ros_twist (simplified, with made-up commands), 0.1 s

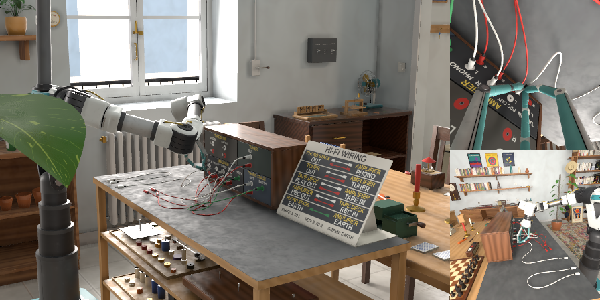R 622 -131 84, 35 -4 -94, -8 99 -7, 4, tips 0 -11 198, 0 5 196, -7 5 198. Base. Camera -820 -2287 700, 57 79 -20, 81 -59 0

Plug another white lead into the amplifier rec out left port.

twist: {linear: {x: 0.004, y: -0.002, z: 0.000}, angular: {x: 0.00, y: 0.00, z: 0.00}}
gripper: {position: 0.021}
thumb: {thumb_x: 0.000, thumb_y: 0.000, thumb_z: 0.000}
index: {index_x: 0.000, index_y: 0.000, index_z: 0.000}
middle: {middle_x: 0.000, middle_y: 0.000, middle_z: 0.000}
cmd_vel: {linear: {x: 0.000, y: 0.000}, angular: {z: 0.00}}
